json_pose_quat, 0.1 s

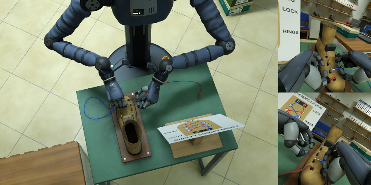R 486 -146 80, 40 24 -88, 89 13 44, 0, tips 18 36 106, 20 53 108, 7 44 66, -10 41 60, -21 41 53. L 479 -89 88, 6 -79 -61, -100 -4 -5, 5, tips 18 -33 106, 18 -62 107, 6 -44 74, -10 -40 66, -21 -39 60. Base. Camera 1085 -153 1589, -40 5 -92, 14 99 -1
{"right": {"position": [0.486, -0.146, 0.080], "rotation": [0.078, 0.621, 0.746, 0.227], "gripper": 0.000, "thumb": [0.018, 0.036, 0.106], "index": [0.020, 0.053, 0.108], "middle": [0.007, 0.044, 0.066], "ring": [-0.010, 0.041, 0.060], "little": [-0.021, 0.041, 0.053]}, "left": {"position": [0.479, -0.089, 0.088], "rotation": [0.291, 0.639, -0.629, 0.333], "gripper": 0.005, "thumb": [0.018, -0.033, 0.106], "index": [0.018, -0.062, 0.107], "middle": [0.006, -0.044, 0.074], "ring": [-0.010, -0.040, 0.066], "little": [-0.021, -0.039, 0.060]}, "base": [0.000, 0.000, 0.000]}

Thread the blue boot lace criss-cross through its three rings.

{"right": {"position": [0.486, -0.139, 0.078], "rotation": [0.079, 0.624, 0.743, 0.227], "gripper": 0.001, "thumb": [0.018, 0.040, 0.105], "index": [0.020, 0.050, 0.106], "middle": [0.007, 0.044, 0.067]}, "left": {"position": [0.479, -0.090, 0.087], "rotation": [0.277, 0.636, -0.632, 0.346], "thumb": [0.018, -0.032, 0.106], "index": [0.018, -0.061, 0.107]}}
